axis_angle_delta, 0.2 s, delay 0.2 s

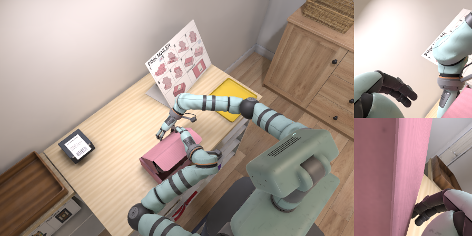R 561 -41 71, 2 17 -98, 11 98 18, 56, tips 12 5 105, 18 74 106, 3 73 106. L 434 -23 235, 51 -13 -85, -83 20 -52, 56, tips 13 -5 104, 18 -74 106, 4 -73 105. Base. Camera 102 321 1131, 39 -37 -84, -71 -71 -2

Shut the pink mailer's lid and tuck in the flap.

right position: 0.0 0.0 0.0; gripper: 5.5; thumb: 0.1 0.3 0.0; index: 0.0 -0.2 0.0; middle: 0.0 -0.1 0.0
left position: -0.5 0.1 -4.5; rotation: -0.21 -0.98 0.01 9.7; gripper: 5.7; thumb: 0.0 0.1 0.0; index: 0.0 0.0 0.0; middle: 0.0 0.0 0.0
base: 0.0 0.0 0.0
